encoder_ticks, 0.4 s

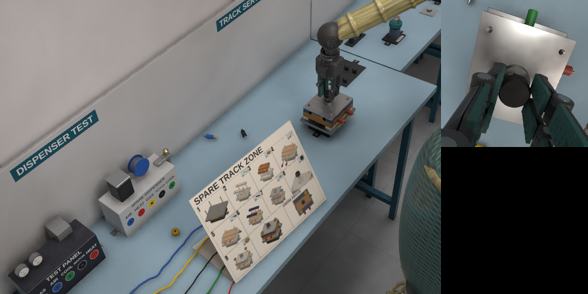R joints 129 38 45 110 -65 -65 -47, 702 -187 157, 0 0 -100, -98 -18 0, 31. Torso joints 644. Base. Camera -333 953 1440, 60 -38 -70, -62 -78 -11
3519,2480,2554,3297,1306,1313,1515,31,644,0,0,2048

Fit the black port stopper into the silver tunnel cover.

3514,2479,2549,3300,1299,1323,1519,0,644,0,0,2048
